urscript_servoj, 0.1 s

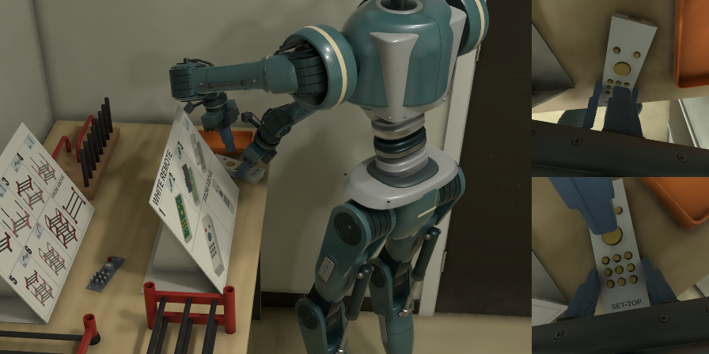R joints 47 -5 -97 72 19 -66 73, 407 143 23, 47 18 -87, 37 -93 1, 51. L joints 72 30 -103 73 98 -72 62, 452 161 77, -29 -12 -95, 37 -93 1, 0. Torso joints 482. Base. Camera -1093 1237 1272, 65 -51 -57, -61 -79 0
servoj([0.8123, -0.0896, -1.6852, 1.2647, 0.3305, -1.1470, 1.2705]) # right
rq_move(137) # right
servoj([1.2525, 0.5289, -1.7932, 1.2740, 1.7117, -1.2581, 1.0806]) # left
rq_move(255) # left
set_torso([0.482])
set_base([0.000, 0.000, 0.0000])

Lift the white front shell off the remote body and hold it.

servoj([0.8127, -0.0893, -1.6849, 1.2659, 0.3306, -1.1473, 1.2703]) # right
rq_move(159) # right
servoj([1.2175, 0.5144, -1.7944, 1.2404, 1.6995, -1.2328, 1.0711]) # left
rq_move(254) # left
